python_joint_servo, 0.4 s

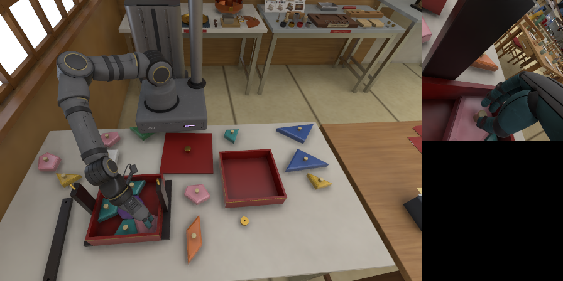R joints 65 69 63 98 -45 27 -40, 535 -44 71, 3 1 -100, 72 69 3, 15, tips 12 25 104, 21 50 106, 5 53 106. Torso joints 594. Base. Camera 786 114 754, -63 10 -77, 11 99 4
arm.servo_j([1.129, 1.212, 1.101, 1.719, -0.787, 0.475, -0.694])
arm.gripper.move(0.015)
arm.move_thumb(0.012, 0.025, 0.104)
arm.move_index(0.021, 0.050, 0.106)
arm.move_middle(0.005, 0.053, 0.106)
torso.move(0.594)
base.move(0.000, 0.000, 0.000)

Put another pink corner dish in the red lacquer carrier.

arm.servo_j([1.046, 0.755, 1.122, 1.861, -0.667, 0.389, -0.185])
arm.gripper.move(0.034)
arm.move_thumb(0.012, 0.016, 0.105)
arm.move_index(0.020, 0.063, 0.105)
arm.move_middle(0.005, 0.063, 0.105)
